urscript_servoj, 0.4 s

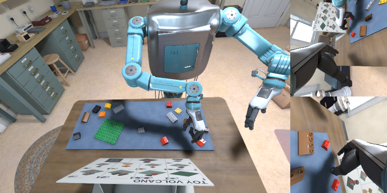R joints 78 11 -87 86 28 -82 49, 575 -25 64, 15 -36 -92, 92 39 0, 34, tips 15 13 124, 15 80 126, 6 44 74. L joints 55 46 -35 108 58 -74 -21, 561 241 157, 28 20 -94, -57 82 0, 96, tips 15 12 123, 21 -106 124, 4 -106 125. Torso joints 275. Base. Camera 884 -181 685, -68 -6 -73, 1 100 -9
servoj([1.3676, 0.1912, -1.5146, 1.5065, 0.4838, -1.4248, 0.8499]) # right
rq_move(165) # right
set_thumb([0.015, 0.013, 0.124]) # right
set_index([0.015, 0.080, 0.126]) # right
set_middle([0.006, 0.044, 0.074]) # right
servoj([0.9516, 0.8110, -0.6156, 1.8848, 1.0171, -1.3002, -0.3632]) # left
rq_move(0) # left
set_thumb([0.015, 0.012, 0.123]) # left
set_index([0.021, -0.106, 0.124]) # left
set_middle([0.004, -0.106, 0.125]) # left
set_torso([0.275])
set_base([0.000, 0.000, 0.0000])

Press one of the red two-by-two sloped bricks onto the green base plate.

servoj([1.3783, 0.1628, -1.5132, 1.4670, 0.5028, -1.3590, 0.7754]) # right
set_index([0.015, 0.080, 0.125]) # right
